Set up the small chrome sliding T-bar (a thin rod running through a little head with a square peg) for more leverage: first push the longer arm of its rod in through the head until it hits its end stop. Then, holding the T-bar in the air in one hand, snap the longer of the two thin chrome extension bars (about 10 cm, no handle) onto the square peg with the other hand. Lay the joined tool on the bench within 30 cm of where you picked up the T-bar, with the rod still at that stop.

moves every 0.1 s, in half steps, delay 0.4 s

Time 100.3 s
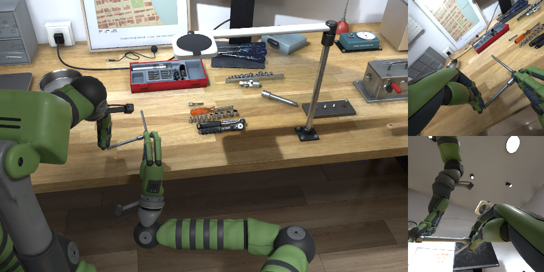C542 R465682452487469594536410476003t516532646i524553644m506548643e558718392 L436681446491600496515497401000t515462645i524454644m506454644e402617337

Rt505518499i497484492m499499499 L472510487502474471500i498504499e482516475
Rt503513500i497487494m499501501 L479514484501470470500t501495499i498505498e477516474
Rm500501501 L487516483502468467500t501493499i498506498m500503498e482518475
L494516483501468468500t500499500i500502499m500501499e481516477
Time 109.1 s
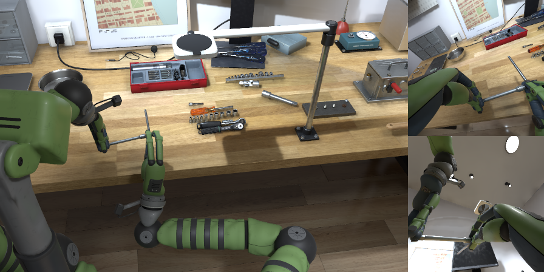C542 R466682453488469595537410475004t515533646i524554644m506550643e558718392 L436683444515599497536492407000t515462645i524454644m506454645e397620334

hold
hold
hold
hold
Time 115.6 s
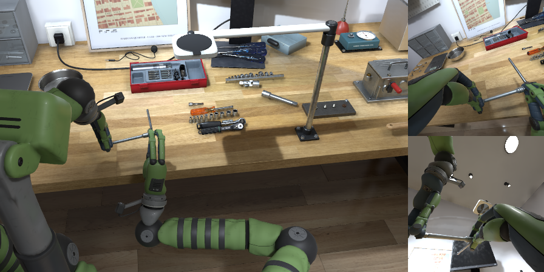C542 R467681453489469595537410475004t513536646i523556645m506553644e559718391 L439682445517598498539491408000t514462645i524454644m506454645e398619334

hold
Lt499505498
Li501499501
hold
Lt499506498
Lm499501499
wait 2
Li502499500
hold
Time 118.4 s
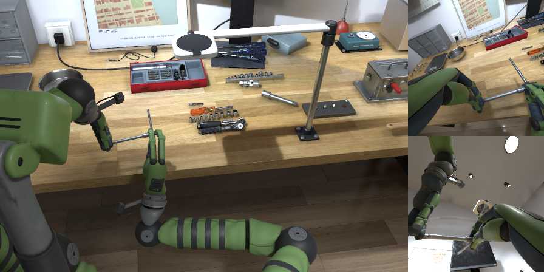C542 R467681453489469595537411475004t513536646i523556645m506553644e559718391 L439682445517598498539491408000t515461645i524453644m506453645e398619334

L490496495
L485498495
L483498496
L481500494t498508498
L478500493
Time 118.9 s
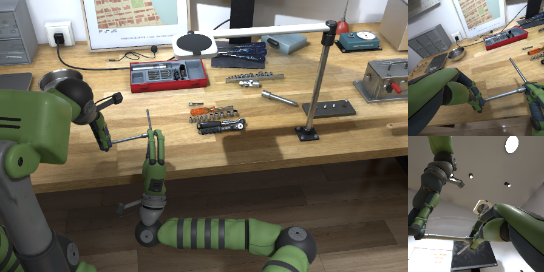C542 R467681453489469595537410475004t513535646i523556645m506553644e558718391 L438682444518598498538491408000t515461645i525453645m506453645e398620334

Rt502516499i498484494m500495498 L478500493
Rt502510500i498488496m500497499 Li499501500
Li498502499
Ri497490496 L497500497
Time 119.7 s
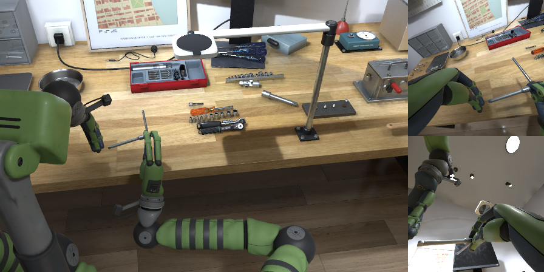C542 R465682452487469594536410476004t513533646i524554645m506551643e558718392 L432682444519598498538491408000t515461645i525452645m506453645e395622331

hold
hold
hold
Lt499508498m499501500
hold
hold
Li499502499
hold
hold
Lm501502499
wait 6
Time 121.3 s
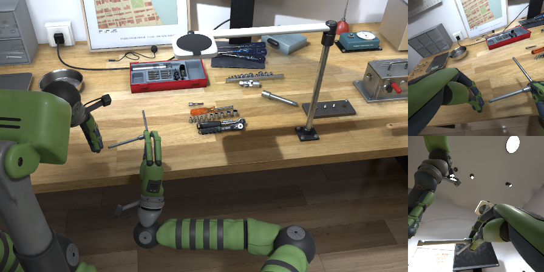C542 R465682452487469594536410476004t513533646i524554645m506551643e558718392 L432682444519598498538491408000t515460645i524453645m505453645e395622331

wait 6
Rt504512499m500498499
hold
hold
L502484499503502501500
L507472502504504500500t498511498i500499500m500499500
L528472506511510500500t498517499i501494500m500493500
L552480513517516500500t498522499i500490500m500489500
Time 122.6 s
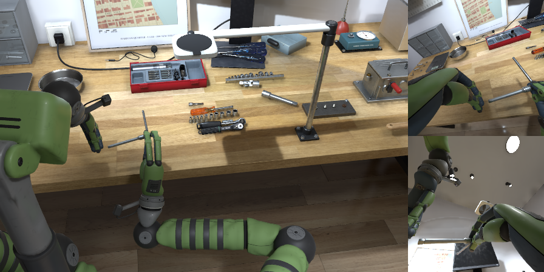C542 R465682452487469594536410476004t513533646i524554645m506551643e558718392 L432682444519598498538491408000t515460645i524453645m505453645e395622331

L570488516521520499500t499519499i499490499m500490499
L578492520523522500500t500513499
L575494517521520499500t500508499i499498500
L570494514515516499500t500505499
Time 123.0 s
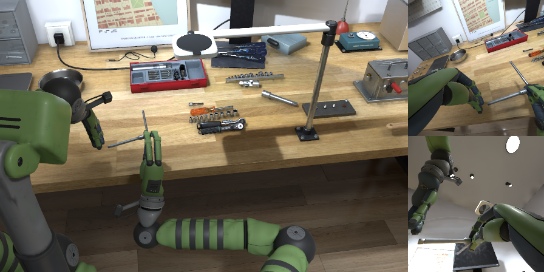C542 R465682452487469594536410476004t513533646i524554645m506551643e558718392 L434679445518598501535494406002t514465646i525449645m505449645e395622331

L560496512
L551498511504504499500t500503499
L541502508
L532508505t500502500m500501500
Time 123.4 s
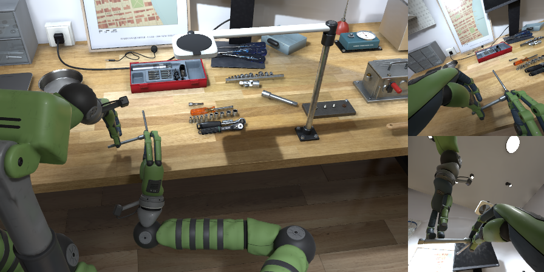C542 R465682452488469594536410476004t513533646i524554645m506551643e558718392 L446678448519598510524506403020t515475646i524441644m505441644e396621332

L520514503
L511518502
L504514500
L502508499m501500500
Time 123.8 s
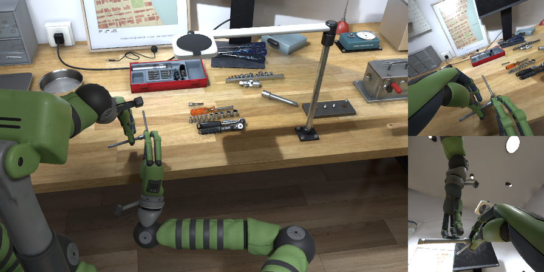C542 R465682452488469594536410476004t513533646i524554645m506551643e558718392 L454678450519597512521508403019t515475646i523441644m505441644e399619335

hold
hold
hold
Lt500497500i500504500m500503500
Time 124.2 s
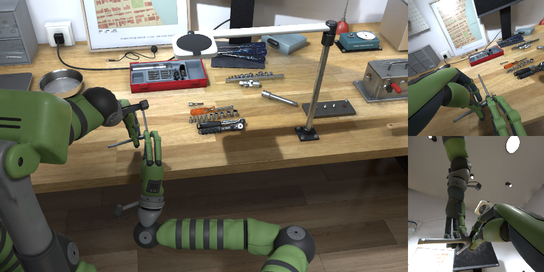C542 R465682452488470594536410476004t513533646i524554645m506551643e558718392 L457680451520597512522508403020t515477647i523441644m506442644e401618337

Lt500495500i500506500m500505500
Lt500495500i500506500m500505500
Lt500495500i500505500m500505500
Lt500496500
Lt500498500i499503498m500501499
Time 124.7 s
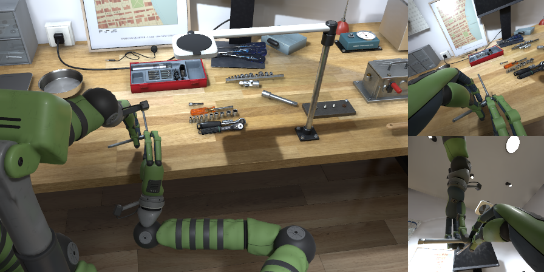C542 R465682452487469594536410476004t513533646i524554645m506551643e558718392 L457681451520597512522508403017t515475647i523443644m506443644e401618337

Lt501494500i498506497m500501499
Lt501490499i498508496m499502498
Lt501489500
Lt501488500i499509497m500504499
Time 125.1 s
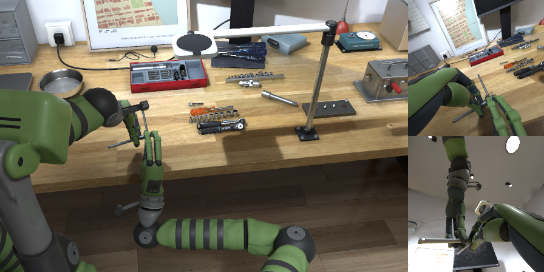C542 R465682452487469594536410476004t513533646i524554645m506551643e558718392 L457681451520597512522508403008t515471647i524447645m506449644e401618337

Lm500505499
Lt500489499i498510496m500505498
Lt500488499
hold
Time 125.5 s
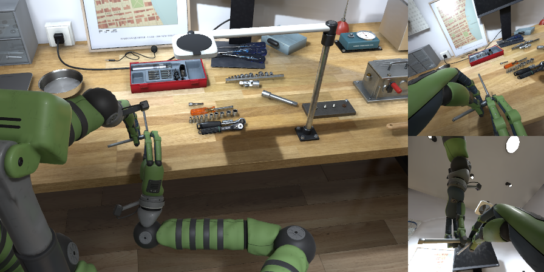C542 R465682452488469594536410476004t513533646i524554645m506551643e558718392 L457681451520597512522508403005t515469647i523448644m506448643e401618337

hold
L497500497
L494500496
hold
L495500498
Rt503514499i497488495
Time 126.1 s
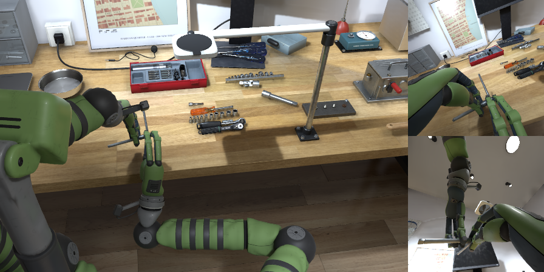C542 R465682452488469594536410476004t513533646i524554645m506551643e558718392 L457681451520597512522508403005t515469647i523449644m506449644e401618337

Rt503516498i497487494
Rt503519498i497486494m500497499
hold
Li499508497
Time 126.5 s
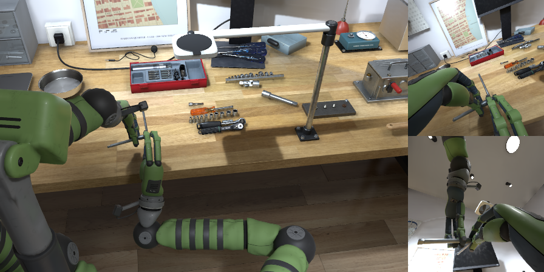C542 R465682452487470594536410476004t514533646i524554645m506551643e558718392 L456681451520597512522508403005t515469647i523449644m506449644e401618336

L501498497
Rt503513499i498489495 L504496499
Rt501504500i499496499m500499500
Rt500499500i500501500m500501500 L504498499
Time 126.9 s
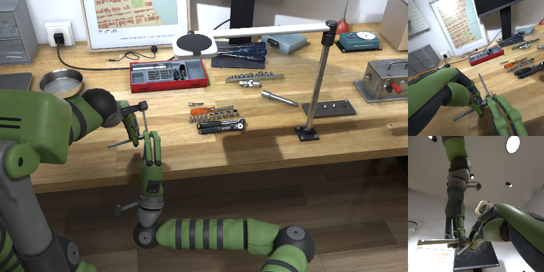C542 R465682452487470594536410476003t513534646i524554645m506551644e558718392 L456681451520597512521508403005t515469647i523449644m506449644e401618336

Rt500499500i499501500m500501500
Rt500498500i499502499m500502499 L501498497
Rt500498500i500502499m500503499
Rt501493501i500504500m500506500
Rt502488501i500506500m500509501
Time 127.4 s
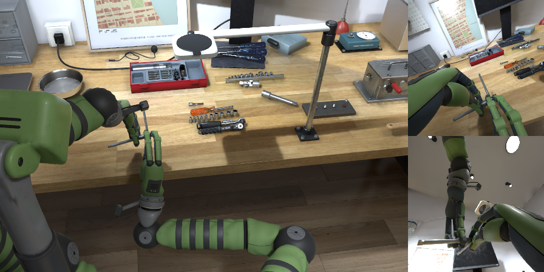C542 R465682452488469594536410476005t513533646i524555645m506552644e558718392 L456681451520597512522508403005t515469647i523449644m506449644e401618337

Rt502491500i499503499
Rt501496500i499500499m500502500
Rm500499500
Ri500499500m500498500
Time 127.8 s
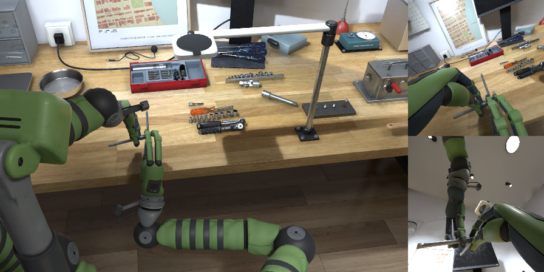C542 R465682452488469594536410476013t513530646i524559645m506556643e558718392 L457681451520597512522508403005t514469647i523450644m506448644e401618337

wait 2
L490496508
L481496518
L468498527
L459500528
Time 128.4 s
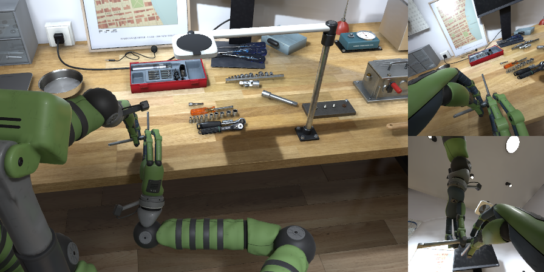C542 R465682452488469594536410476024t515521647i523561644m506561644e558718392 L457681451520597512522508403005t514469647i523450644m506448644e401618337

L465500520
hold
hold
hold
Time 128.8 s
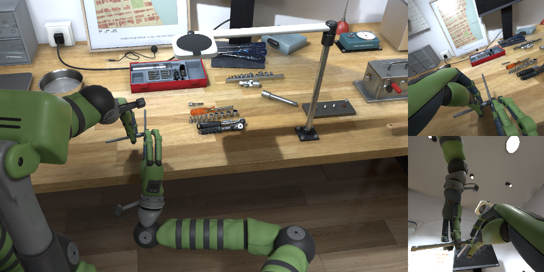C542 R465682452488469594536410476024t515521647i523561644m506561644e558718392 L453681455520597512521508403005t514469647i523450644m506448644e400617339

hold
L504496526500502500500
L509494552
L512494577499504503500
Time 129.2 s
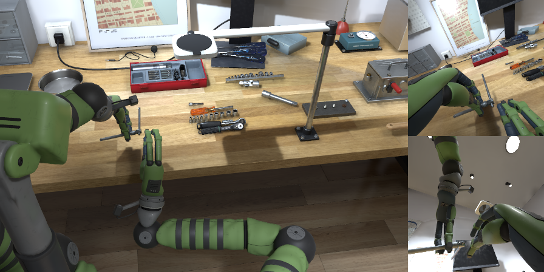C542 R465682452488469594536410476024t515521647i523561644m506561644e558718392 L450681456520597512521508403005t514469647i523450644m506448644e399617339

L517498585497506503500
L528508592493510505500i499506498
L544520599489514506500
L556530603486516509500
L560536603485518510500
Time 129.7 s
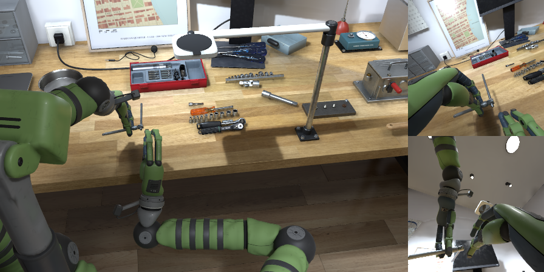C542 R465682452488469594536410476024t515521647i523561644m506561644e558718392 L451680462519597511520507402005t514469647i523450644m506448644e400614346

L559536595486518509500
L553532585488518507500
L549526578489516506500
L547524579489516506500e442566691
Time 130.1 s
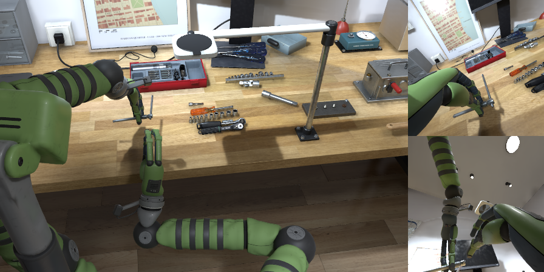C542 R465682452488470594536410476024t515521647i523561644m506561644e558718392 L457683478516599505514502401005t514469647i523450644m506448644e402609369

L547526580489514506500e463574681
L547532574491512505500e492570653
L541540564e508558617
L532544552
